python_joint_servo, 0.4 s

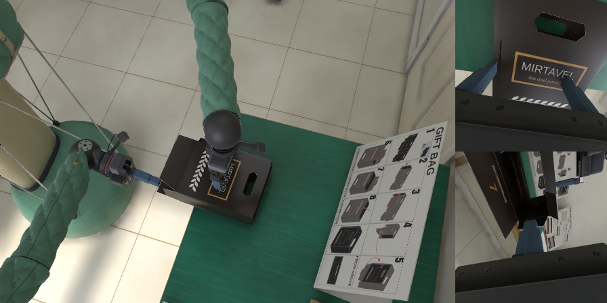R joints 59 44 -114 127 -37 -98 -161, 603 -140 849, 99 -7 -14, 14 -1 99, 0. L joints 68 20 -81 90 70 -90 -116, 783 -63 889, 0 -2 -100, -8 -100 2, 110. Torso joints 740. Base. Camera 946 -470 1969, -14 38 -91, 96 27 -4
right.servo_j([1.026, 0.760, -1.982, 2.217, -0.645, -1.703, -2.803])
right.gripper.move(0.000)
left.servo_j([1.192, 0.349, -1.408, 1.574, 1.214, -1.578, -2.026])
left.gripper.move(0.110)
torso.move(0.740)
base.move(0.000, 0.000, 0.000)

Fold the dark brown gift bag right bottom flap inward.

right.servo_j([1.056, 0.807, -1.972, 2.186, -0.624, -1.625, -2.775])
left.servo_j([1.184, 0.350, -1.412, 1.568, 1.210, -1.569, -2.030])
